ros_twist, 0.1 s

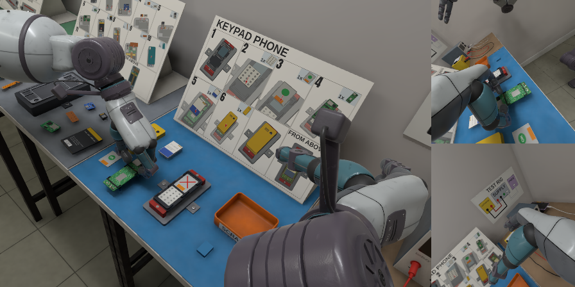R 664 -257 294, 66 60 -45, 63 -77 -11, 119, tips 21 -14 152, 30 130 154, 6 130 155. L 615 125 26, 0 -1 -100, -1 100 -1, 18, tips 24 -31 134, 26 -83 136, 9 -56 79. Camera 321 -302 586, 59 43 -68, 65 -75 9

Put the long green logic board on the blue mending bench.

right_twist: {linear: {x: 0.001, y: -0.001, z: 0.000}, angular: {x: 0.00, y: 0.00, z: 0.00}}
right_gripper: {position: 0.119}
right_thumb: {thumb_x: 0.000, thumb_y: 0.000, thumb_z: 0.000}
right_index: {index_x: 0.000, index_y: 0.000, index_z: 0.000}
right_middle: {middle_x: 0.000, middle_y: 0.000, middle_z: 0.000}
left_twist: {linear: {x: -0.001, y: 0.002, z: -0.030}, angular: {x: 0.00, y: 0.00, z: 0.00}}
left_gripper: {position: 0.003}
left_thumb: {thumb_x: 0.000, thumb_y: 0.000, thumb_z: 0.000}
left_index: {index_x: 0.000, index_y: 0.000, index_z: 0.000}
left_middle: {middle_x: 0.000, middle_y: 0.000, middle_z: 0.000}
